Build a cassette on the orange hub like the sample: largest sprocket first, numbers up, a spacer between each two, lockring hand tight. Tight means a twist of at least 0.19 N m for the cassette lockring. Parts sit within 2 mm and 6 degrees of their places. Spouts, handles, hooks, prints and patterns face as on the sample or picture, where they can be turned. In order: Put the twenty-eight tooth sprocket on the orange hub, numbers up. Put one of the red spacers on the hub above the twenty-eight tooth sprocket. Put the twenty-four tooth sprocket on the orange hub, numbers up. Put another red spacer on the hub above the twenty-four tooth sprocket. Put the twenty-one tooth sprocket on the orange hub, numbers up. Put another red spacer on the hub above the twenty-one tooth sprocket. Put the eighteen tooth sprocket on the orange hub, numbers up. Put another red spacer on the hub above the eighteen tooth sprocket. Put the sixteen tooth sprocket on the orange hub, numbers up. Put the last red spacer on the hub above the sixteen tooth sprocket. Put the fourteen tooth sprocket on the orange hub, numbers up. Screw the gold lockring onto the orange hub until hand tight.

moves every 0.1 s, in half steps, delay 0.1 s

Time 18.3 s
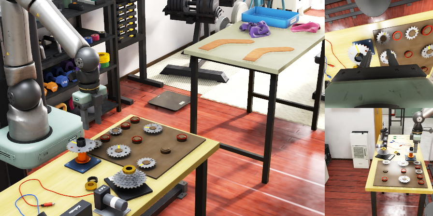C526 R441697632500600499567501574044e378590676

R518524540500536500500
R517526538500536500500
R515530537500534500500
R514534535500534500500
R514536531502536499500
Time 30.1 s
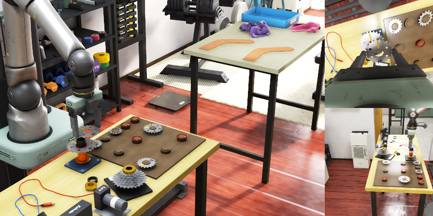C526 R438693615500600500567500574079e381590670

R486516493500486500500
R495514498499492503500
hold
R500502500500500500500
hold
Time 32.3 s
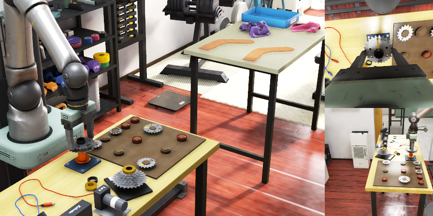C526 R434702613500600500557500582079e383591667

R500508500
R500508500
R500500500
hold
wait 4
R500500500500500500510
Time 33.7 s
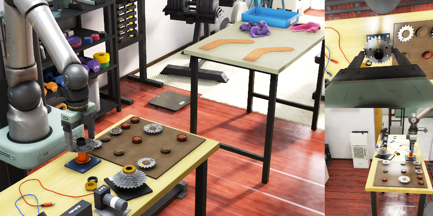C526 R434703613500600500557500582088e383591666

R511442510500500500460
R534450526500500500460
R560476546500500500486
R573502555
R573518559
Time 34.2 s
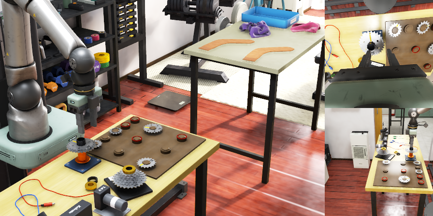C526 R441692619500600500557500582044e381590671

R575528559
R574534557
R571540556
R568544555
R564548550
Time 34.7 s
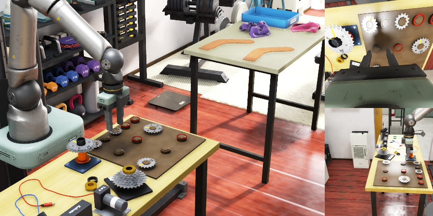C526 R461700635499600500557501582044e391592665

R561552547
R547552536
R531550525
R517540514
R507528506
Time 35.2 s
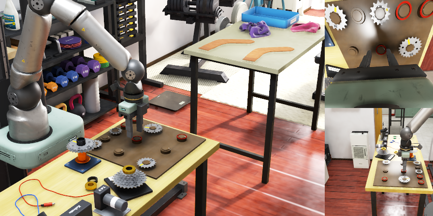C526 R475713646499600500557501582044e407597659

R500516500
hold
hold
hold
hold
R500500500500500500460
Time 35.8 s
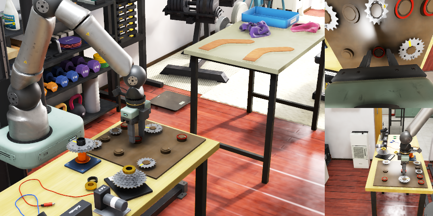C526 R476717646500600500557500582044e410598657

R500500500500500500460
R500500500500500500490
R500500500500500500490
R500496500500500500490
R499486498
R493470494
R477452484
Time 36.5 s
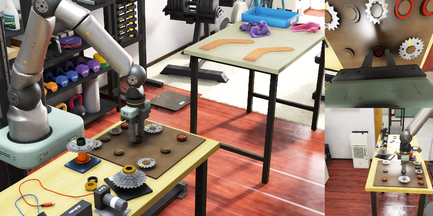C526 R476716646500600500557500582035e409598658

R463448471
R446450458
R435456448
R429462444
R426468443
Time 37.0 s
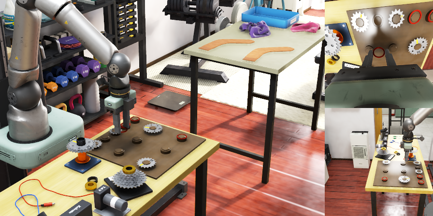C526 R463702636500600500557500582035e395593663

R426474443
R426478443
R428482442
R432488447
R445494455
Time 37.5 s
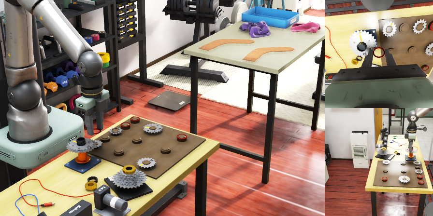C526 R442696620500600500557500582035e383590669

R456500465
R470506478
R484506488
R495504494
hold
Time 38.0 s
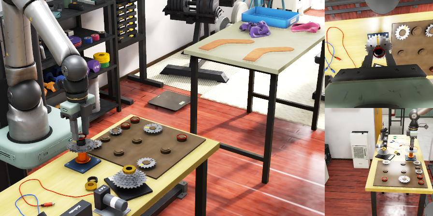C526 R433697613500600500557500582035e381590670

hold
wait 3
R500504500
R500506500
R500508500
R500508500
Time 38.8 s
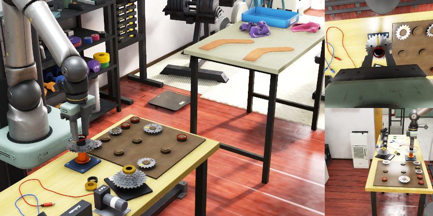C526 R434697613500600500557500582035e381590669

R500508500
R500510500
R500510500
R500510500
R500510500
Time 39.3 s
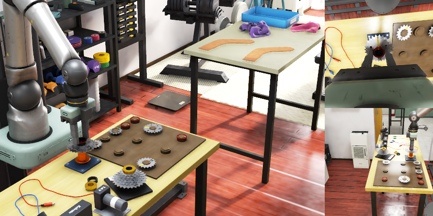C526 R434700613500600500557500582035e382591668

R500510500
R500510500
R500510500
R500510500
R500508500
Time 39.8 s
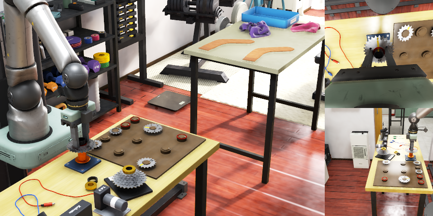C526 R434703613500600500557500582035e383591666

R500500500
hold
hold
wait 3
R500500500500500500510
R500500500500500500509
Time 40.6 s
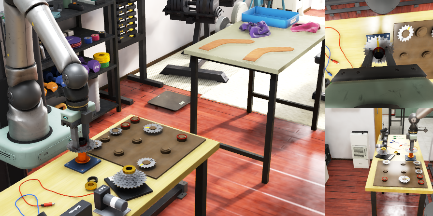C526 R434703613500600500557500582035e383591666

R500500500500500500536
R500490500
R500476500
R508456507
R519440518500496500500
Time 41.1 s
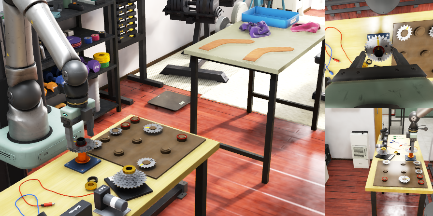C526 R434699613500600500557500582081e382591668

R539448537500492500500
R561474558500488500500
R576498571500488500500
R578512572502488499500
R578520572502486499500
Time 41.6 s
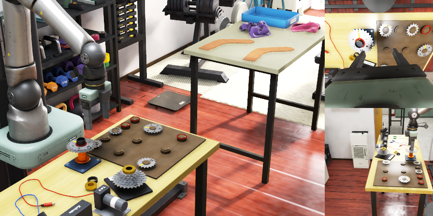C526 R448691627500600499550501587081e381590672

R577526573500486500500
R576530571500488500500
R575532569502488499500
R573536570502488499500
R572538568499488498500
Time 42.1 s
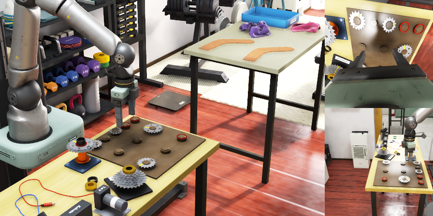C526 R469699647499600500539500592081e393592666

R571544567499488498500
R568548564500488500500
R559550554502488499500
R546550543502490499500
R527542525499494498500
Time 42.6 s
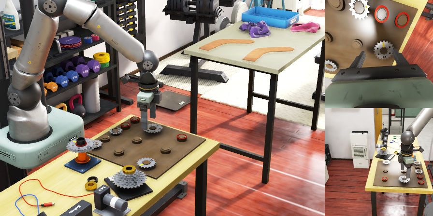C526 R487712663500600500528500596081e413599661

R511532510
R501520502
hold
hold
hold
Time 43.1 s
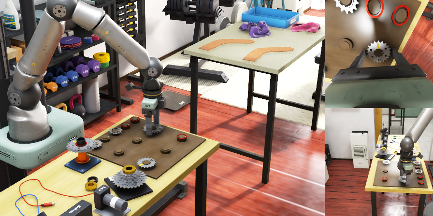C526 R490718666500600500526500596081e420602660

hold
R500500500500500500460
R500500500500500500460
R500500500501500502460
R500500500501500502490
R499496498500500500490
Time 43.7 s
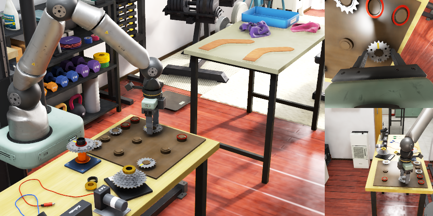C526 R490718666500600500526500596069e420602660

R498484496499500498490
R492470493500502500500
R473456475500508500500
R451448454500510500500
R435452439500512500500
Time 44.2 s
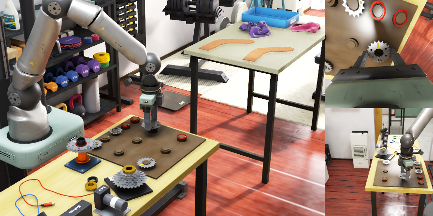C526 R487712663500600500529500596069e414599661

R429462433501514502500
R425468431501514502500
R423472427500512500500
R423476427500512500500
R423478427500514500500
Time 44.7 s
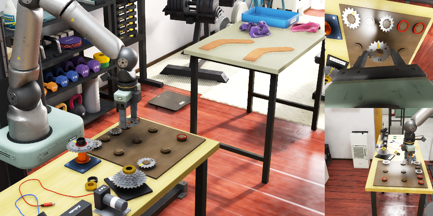C526 R468701645500600500540500592069e395593665

R423482427498514501500
R422484428499512503500
R423488427501512502500
R427490430500512500500
R435494439498512501500
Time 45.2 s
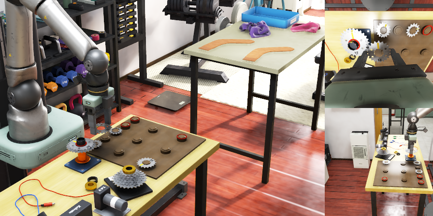C526 R446696625500600501551499586069e383590669

R448500453498510501500
R466506467
R480506480500502500500
R491504491
hold
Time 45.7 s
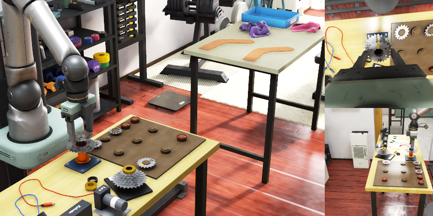C526 R434697613500600500557500582069e381590669

hold
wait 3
R500504500500502500500
R500508500
R500508500
R500508500
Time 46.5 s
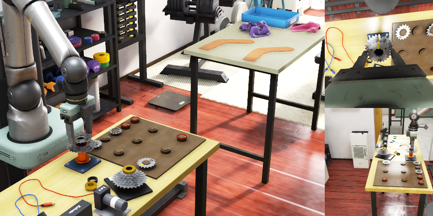C526 R434698613500600500558500582069e381590669

R500508500
R500510500
R500510500
R500512500
R500512500
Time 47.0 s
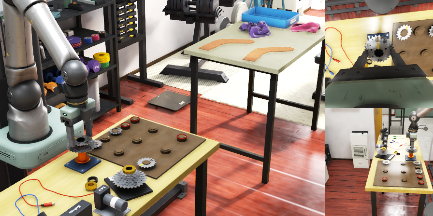C526 R434700613500600500558500582069e382591668

R500512500
R500510500
R500508500
R500500500
hold
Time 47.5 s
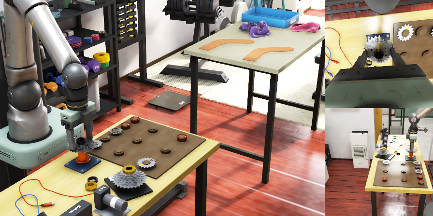C526 R433703613500600500558500582069e383591666

hold
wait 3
R500500500500500500510
R500500500500500500509
hold
hold
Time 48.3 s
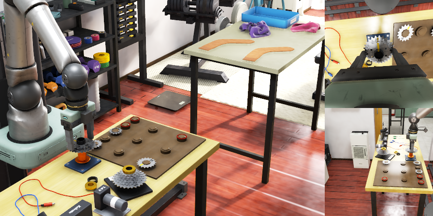C526 R433703613500600500558500582078e383591666

R500498500
R500488500
R501472502
R506454513
R515446528500500500466
R531460554
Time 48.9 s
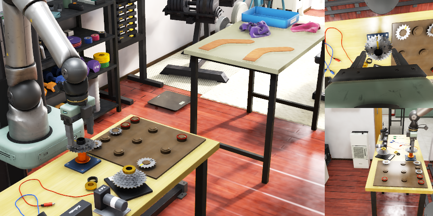C526 R434697614500600500558500582078e381590670

R543484577
R546502587
R546510587
R547516586
R547520586
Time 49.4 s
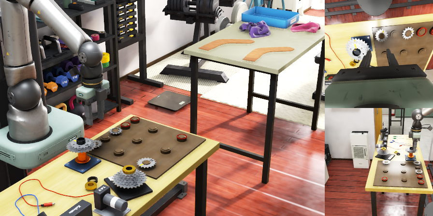C526 R445692634500600500558500582044e378590676

R547522586
R547526586
R547528584
R546530583
R546534583
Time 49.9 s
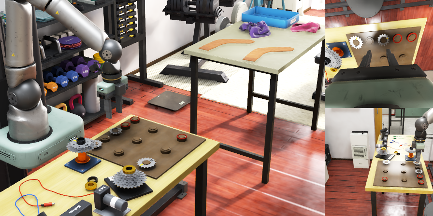C526 R458699657500600500558500581044e384590673

R545536581
R541538578
R539542572500498500500
R532544556
R522542540
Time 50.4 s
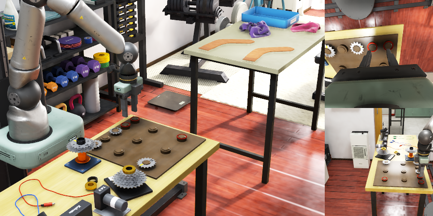C526 R470709679500600499558501582044e400594669

R512534521
R503524507
R499512498
R499504498
hold
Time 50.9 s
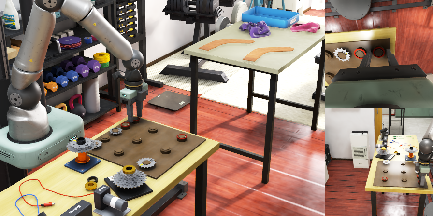C526 R473717685500600500557500582044e409597668

hold
hold
R500500500500500500460
R500500500500500500460
R500500500500500500490
R500500500500500500490
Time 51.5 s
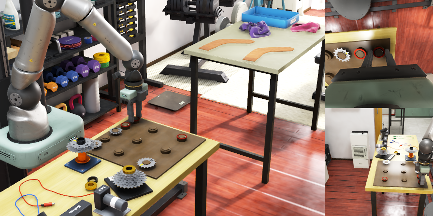C526 R473718685500600500557500582035e409597668

R499492498500500500490
R498480496
R490462483
R479454463
R469456441
R460460426
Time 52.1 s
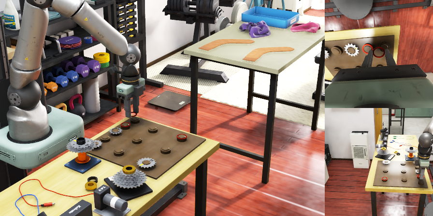C526 R470709679500600500557500582035e402594668

R454466417
R453470414
R453476414
R453480414
R454480413
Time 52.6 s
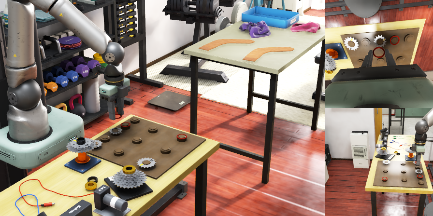C526 R457701656500600500557500582035e386591672

R454482413
R452486412
R452488412
R452488412
R453490414
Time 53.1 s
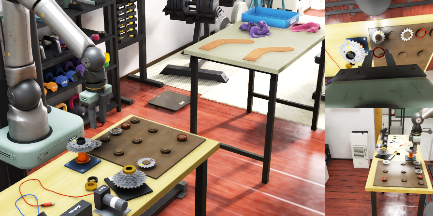C526 R444697632500600500557500582035e380590674

R459494422
R467500436
R474504452
R483506468
R493506484
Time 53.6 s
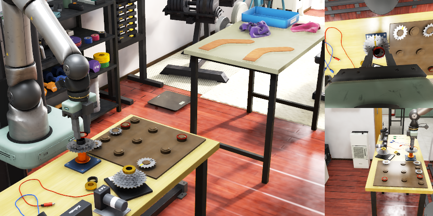C526 R434696614500600500557500582035e381590670

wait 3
R500500500
hold
hold
R500502500
R500504500
R500506500
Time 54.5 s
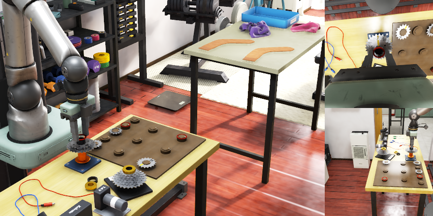C526 R434697613500600500557500582035e381590669

R500506500
R500508500
R500510500
R500510500
R502510499
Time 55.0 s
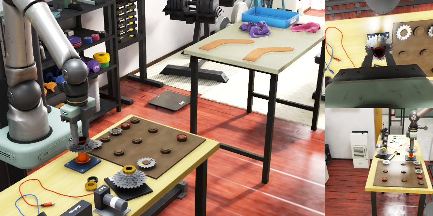C526 R434699613500600500557500582035e382590668

R502510499
R502510499
R502510499
R500510500
R500508500
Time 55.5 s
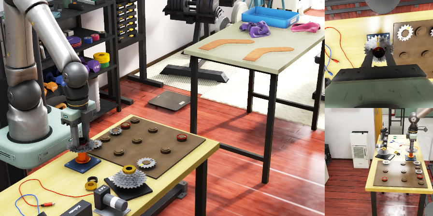C526 R434702613500600500557500582035e383591667

R500500500
hold
hold
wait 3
R502500499500500500510
R502500499500500500509
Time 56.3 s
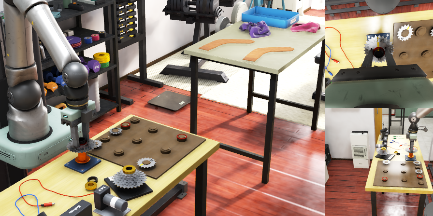C526 R434702613500600500557500582035e383591667

hold
hold
R500494500500500500527
R498482501500498500500
R506474499500490500500
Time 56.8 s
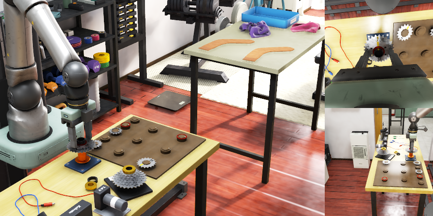C526 R434701613500600500557500582071e383591667

R523472496500480500500
R540476495500472500500
R549488496500466500500
R554500493500464500500
R556506493500464500500
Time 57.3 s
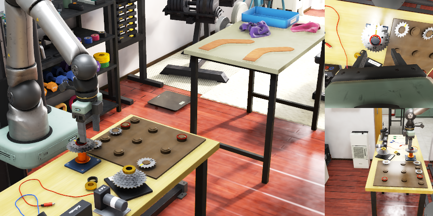C526 R443695612500600500536500593071e384591666

R557508494500466500500
R557512494500466500500
R556516493500464500500
R554518493500464500500
R554518493500464500500
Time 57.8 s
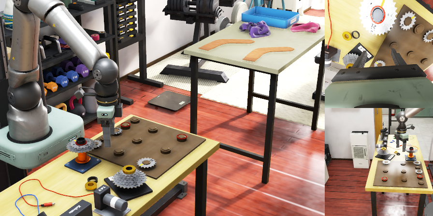C526 R458698610499600500503500600071e394594657

R554520493500466500500
R552522494501466497500
R550524495501464497500
R550524493500464500500
R550528493500466500500
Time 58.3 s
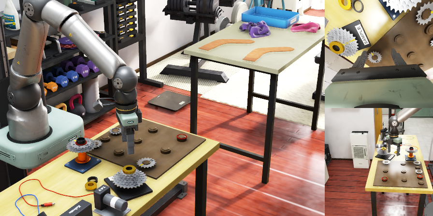C526 R473704608500600500469500595071e405599648

R549530496499466498500
R546532495499466498500
R538534496500468500500
R525534497500474500500
R513528499499482498500
